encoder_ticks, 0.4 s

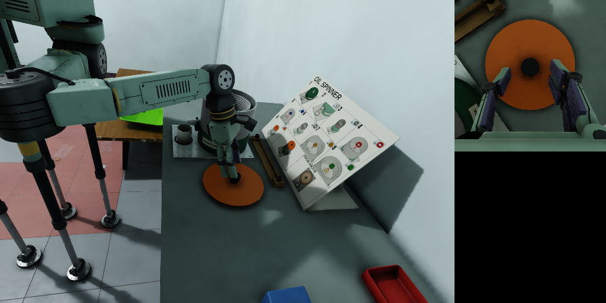R joints 75 96 -84 122 -100 82 62, 709 -118 72, 36 -9 -93, -24 -97 0, 60. Torso joints 580. Base. Camera 679 -647 505, 1 80 -59, 98 12 17
2902,3141,1098,3434,905,2980,2753,60,580,0,0,2048

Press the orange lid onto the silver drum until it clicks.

2890,3118,1055,3416,863,2955,2751,60,580,0,0,2048
